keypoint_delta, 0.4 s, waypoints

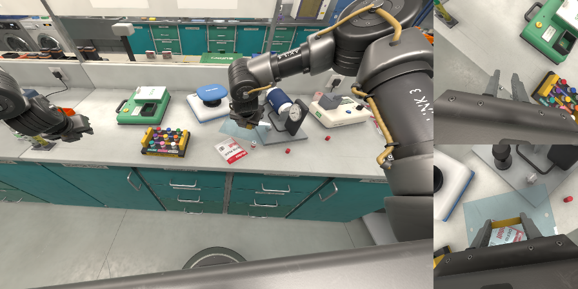R 126 439 499, 20 86 47, 92 0 -39, 59. L -495 401 404, -26 80 54, 90 0 43, 26. Base. Camera 578, 0 76 65, 100 0 0

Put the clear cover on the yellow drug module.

R365509548519499497498498496 L499500500 B500500500
